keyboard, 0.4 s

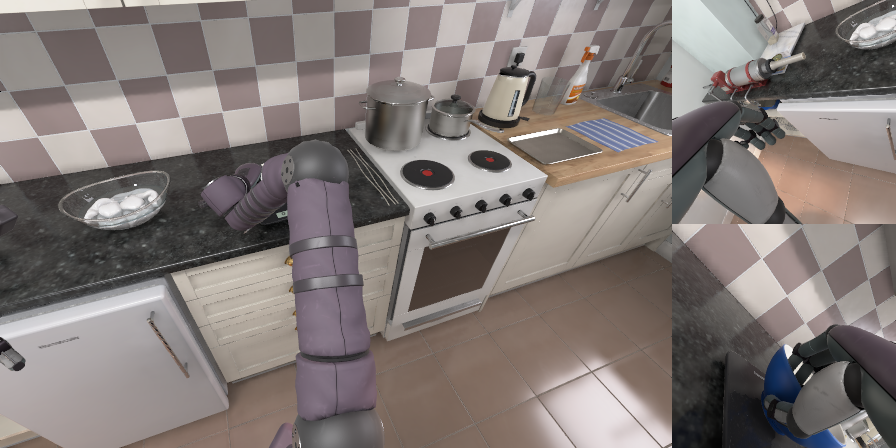R -234 603 824, 26 83 49, -11 -48 87, 0, tips 21 40 139, 21 61 138, 5 46 131, -9 39 121, -26 37 109. L -429 370 204, 0 100 0, 90 0 -43, 114, tips 15 24 137, 21 -109 141, 4 -109 141, -13 -110 136, -28 -111 118. Camera 669, 0 67 74, 100 0 0

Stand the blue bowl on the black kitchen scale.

R> d1 f11 s1
